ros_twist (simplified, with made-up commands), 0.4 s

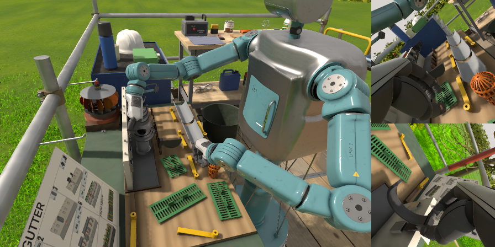R 634 -24 966, 33 0 -94, 1 100 0, 6, tips 15 31 124, 15 61 125, 7 45 63. L 400 117 903, 6 -25 -97, -23 94 -26, 17, tips 15 -30 125, 23 -63 125, 6 -63 125. Base. Camera 615 650 1456, -23 -79 -57, -97 25 4

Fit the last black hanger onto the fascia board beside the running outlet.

right_twist: {linear: {x: 0.007, y: 0.004, z: -0.016}, angular: {x: -0.02, y: 0.06, z: 0.00}}
right_gripper: {position: 0.000}
right_thumb: {thumb_x: 0.000, thumb_y: 0.000, thumb_z: 0.000}
right_index: {index_x: 0.000, index_y: 0.000, index_z: 0.000}
right_middle: {middle_x: 0.000, middle_y: 0.000, middle_z: 0.000}
left_twist: {linear: {x: 0.000, y: 0.000, z: 0.000}, angular: {x: 0.00, y: 0.00, z: 0.00}}
left_gripper: {position: 0.017}
left_thumb: {thumb_x: 0.000, thumb_y: 0.000, thumb_z: 0.000}
left_index: {index_x: 0.000, index_y: 0.000, index_z: 0.000}
left_middle: {middle_x: 0.000, middle_y: 0.000, middle_z: 0.000}
cmd_vel: {linear: {x: 0.000, y: 0.000}, angular: {z: 0.000}}
